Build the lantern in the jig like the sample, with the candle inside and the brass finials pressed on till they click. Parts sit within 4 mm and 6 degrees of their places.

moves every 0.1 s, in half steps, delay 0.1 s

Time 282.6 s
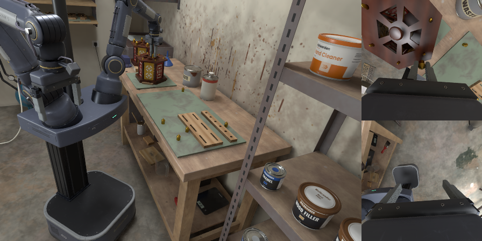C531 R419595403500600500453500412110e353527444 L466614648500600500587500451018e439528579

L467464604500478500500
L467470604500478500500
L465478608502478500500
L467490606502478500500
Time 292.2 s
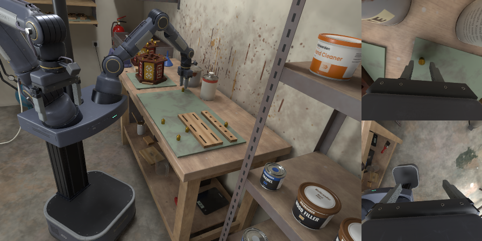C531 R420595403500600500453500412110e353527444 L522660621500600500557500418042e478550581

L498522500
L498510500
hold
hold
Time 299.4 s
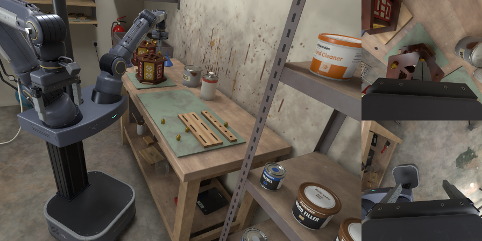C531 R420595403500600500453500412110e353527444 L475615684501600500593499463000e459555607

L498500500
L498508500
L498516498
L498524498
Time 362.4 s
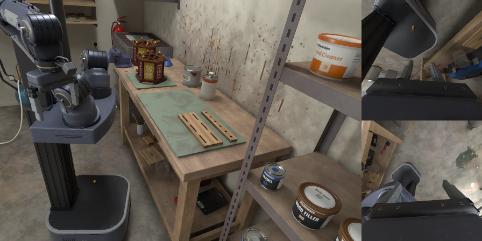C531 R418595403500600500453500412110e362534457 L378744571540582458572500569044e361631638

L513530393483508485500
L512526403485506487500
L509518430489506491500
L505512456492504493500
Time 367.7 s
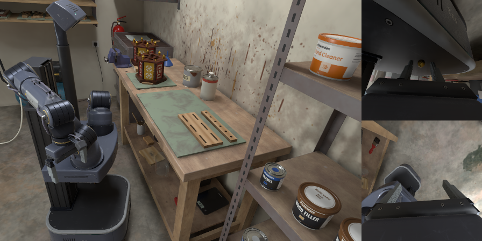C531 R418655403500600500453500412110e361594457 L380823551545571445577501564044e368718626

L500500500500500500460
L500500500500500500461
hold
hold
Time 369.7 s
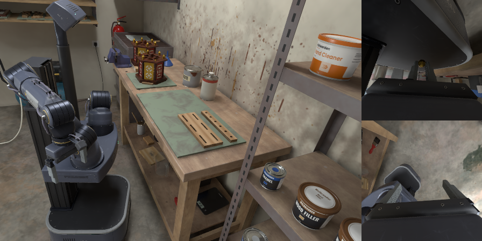C531 R418655403500600500453500412110e361594457 L380813551545571445577501564018e365710630

L502500500
hold
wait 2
R502494498 L500494500
R502486498e502486500 L500486500e502488500
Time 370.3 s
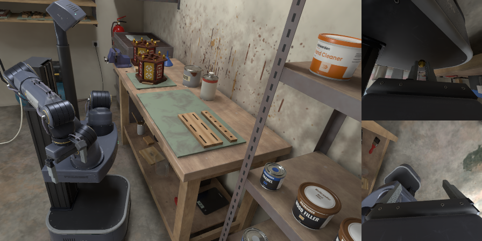C531 R418655403500600500453500412110e361593457 L380813551545571445577501564018e365710631

R502476500e500474500 L500476500e502476500
R502466500e500462500 L500466500e502466498
R500458500e500458500 L500458500e500458500
R500450500e500456500 L500448500e498452502
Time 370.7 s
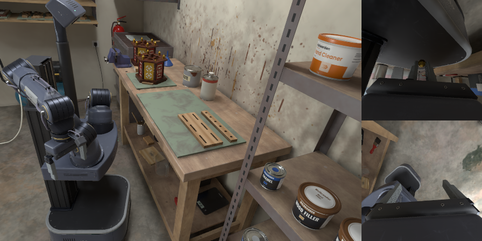C531 R418649403500600500453500412110e362586457 L380807551545571445577501564018e365703631

R502448500e500458500 L502446498e496450504
R502452500e500458500 L502452498e498454502
R502456500e500458500 L500458500e500458500
R500458500e500458500 L500458500e502458500
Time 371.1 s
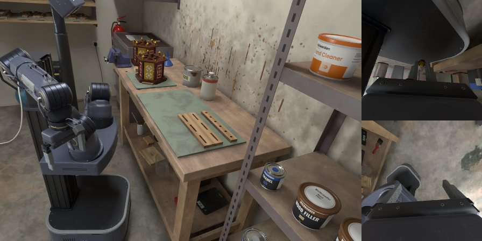C531 R418638403500600500453500412110e361578457 L380797551545571445577501564018e364693631

R502460498e500458500 L500460500e502460500
R502460498e500458500 L500458500e500458500
R502460500e500458500 L500460500e500460500
R500458500e500458500 L502456500e500458500
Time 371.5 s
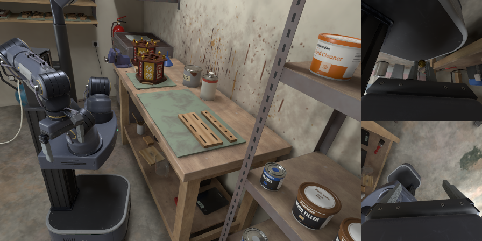C531 R418629403500600500453500412110e362569457 L380788551545571445577501564018e364684631

R500458500e500458500 L502458500e502458500
R502458500e500458500 L500456500e500458500
R502458500e500458500 L500458500e500458500
R502458500e500458500 L500458500e500460500
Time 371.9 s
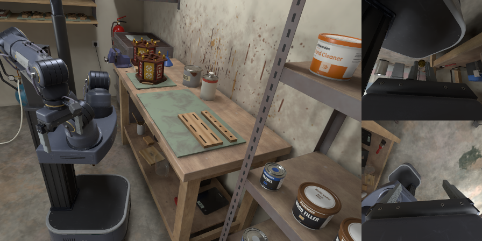C531 R418620403500600500453500412110e362560457 L380779551545571445577501564018e364675631

R500456500e500458500 L502456500e500458500
R502460500e500456500 L500458500e500458500
R502460498e500458500 L500460500e500460500
R502458498e500458500 L500458500e500460500
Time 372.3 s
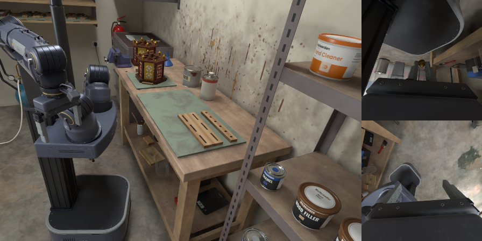C531 R418612403500600500453500412110e362551457 L380770551545571445577501564018e364666631

R500458500e500460500 L502458500e500458500
R500458500e500458500 L502458500e500458500
R502460500e500458500 L500458500e500460500
R502462500e500458500 L500460500e500462498
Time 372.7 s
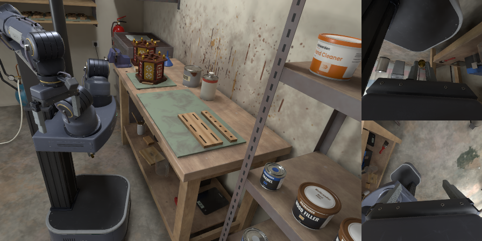C531 R418603403500600500453500412110e362542457 L380761551545571445577501564018e364658631

R502464500e500458500 L500462500e502462498
R502468498e500458500 L502468500e504466496
R502478498e500468500 L500478500e504478496
R500488500e500484500 L500488498e502488498
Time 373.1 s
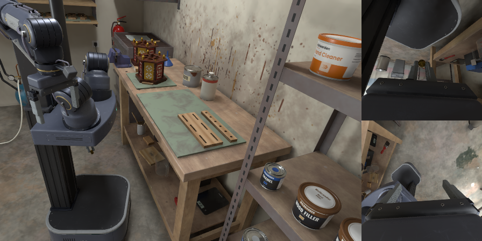C531 R418596403501600500453500412110e362534457 L380754551545571445577501564018e365651631

hold
hold
R502498500
hold
hold
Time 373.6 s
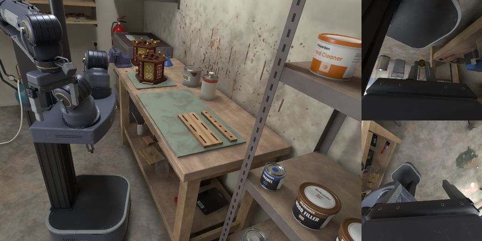C531 R418595403500600500453500412110e362534457 L380753551545571445577501564018e365651630

L503496508502498500500
L507490520502496500500
L511480545504492502500
L515472571506486504500
L520464596508482507500
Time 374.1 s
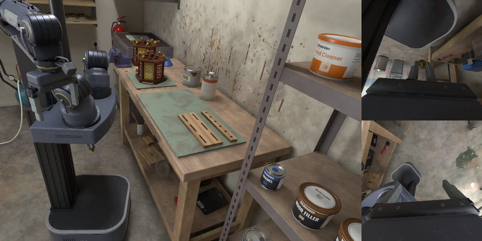C531 R418595403500600500453500412110e362534457 L382751558546572449574500567018e365644634

L523458606507480509500
L525452608507482509500
L521450604509484509500
L521444604509486511500
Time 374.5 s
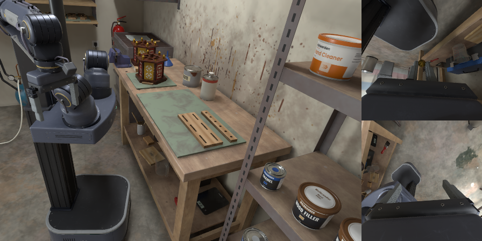C531 R418595403500600500453500412110e362534457 L386742580547578459565501576018e369626643

L520438599509488511500
L518434593509492511500
L514430591509496511500
L512424587511500513500
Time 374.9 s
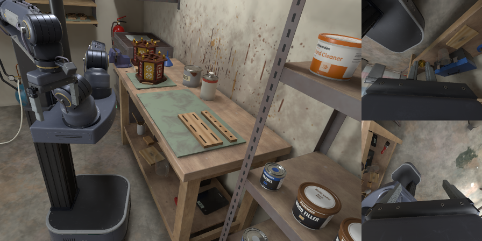C531 R418595403500600500453500412110e362534457 L389729600543584468559500581018e378605648

L511418583511502513500
L509412575511506513500
L507410571509510513500
L506404567511514513500
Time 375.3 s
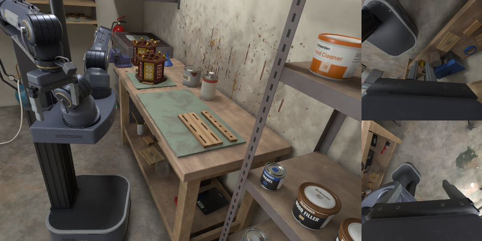C531 R418595403500600500453500412110e362534457 L391711618534590474561500579018e392581646

L504400560511518513500
L502396554513520513500
L501398550513522513500
L499392546513526513500
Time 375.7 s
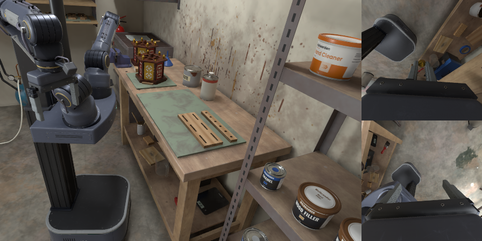C531 R418595403500600500453500412110e362534457 L391690630522595478571499570018e404558634

L497390544513528513500
L497390542513528511500
R500500498 L497392540515528509500
L497390542515530509500
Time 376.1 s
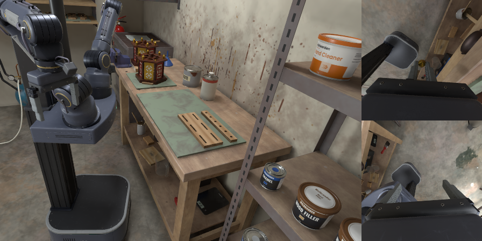C531 R418595403500600500453500412110e362534457 L391667640510598485584500555018e407539615

L499392542515528509500
L503388544517530509500
L507390539517530509500
L516388535520530507500
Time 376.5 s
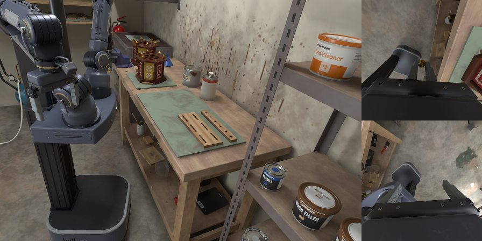C531 R418595403500600500453500412110e362534457 L391644649502600496593500536018e395527595

L522388532522530505500
L534392524524532506500
L547396515524532506500
L562406502524532504500
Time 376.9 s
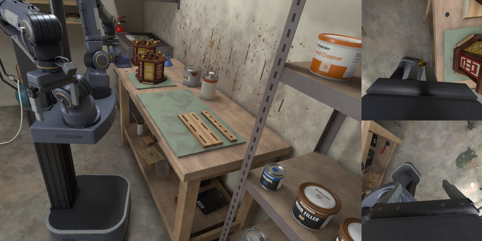C531 R418595403500600500453500412110e362534457 L397621655498599513599500514018e379525579

L577412491526530500500
L588430480524528500500
L598442468524526498500
L603460459522522497500
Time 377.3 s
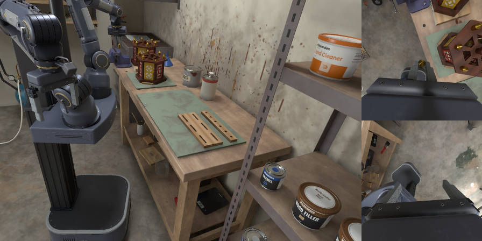C531 R418595403500600500453500412110e362534457 L413604652502595531600500493018e370527571

L605470453520520497500
L605480455520518495500
L609488457520516493500
L612496467522518493500
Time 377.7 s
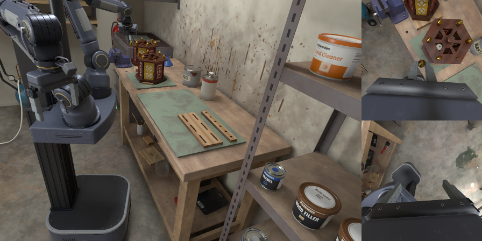C531 R418595403500600500453500412110e362534457 L435598643509589545598500480018e370527571

L618504478524518494500
L614520500525518492500
L605538523525516490500
L586556534523514491500
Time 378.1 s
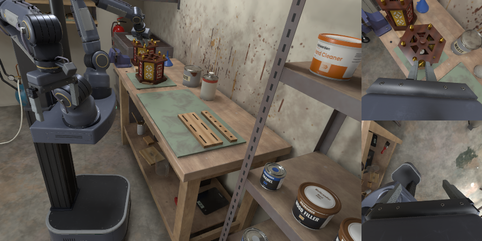C531 R418595403500600500453500412110e362534457 L459600640520579558595500468018e382525582

L564568532518512493500
L537562522512508495500
L513546511
L502526504502500498500
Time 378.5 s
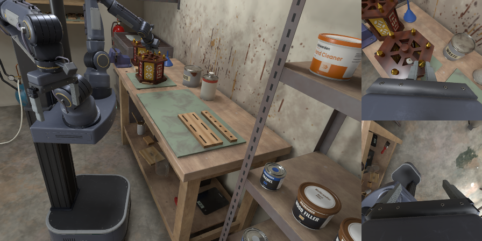C531 R418595403500600500453500412110e362534457 L471613646527571565592500461018e393527593

L496512502
L496506502
hold
L500500502
